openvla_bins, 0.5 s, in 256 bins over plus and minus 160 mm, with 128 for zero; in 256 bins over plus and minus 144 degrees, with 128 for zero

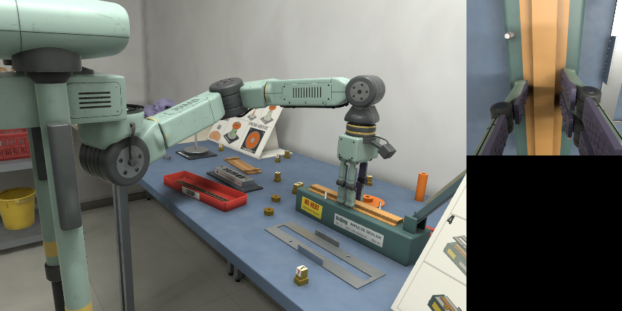R 283 95 840, -2 96 27, -83 13 -54, 34. Base. Camera 1246, 2 -96 -27

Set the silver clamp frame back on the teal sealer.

115 93 99 128 128 128 178 128 128 128
